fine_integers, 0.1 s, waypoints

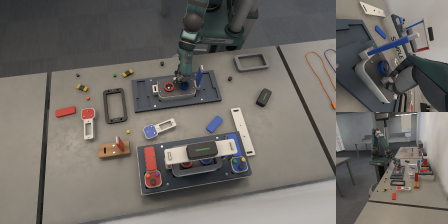R 197 428 75, 40 10 -91, -19 98 2, 3, tips 15 33 124, 16 58 126, 7 45 63. Base. Camera 233 902 826, -1 -39 -92, -100 -5 3
19677,42817,7484,-2533,27123,886,339,1529,3286,12414,1608,5760,12552,652,4490,6296,0,0,0

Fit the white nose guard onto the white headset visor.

19673,42833,7569,-2506,27173,908,629,1529,2986,12414,1608,6060,12552,649,4488,6279,-61,0,-5
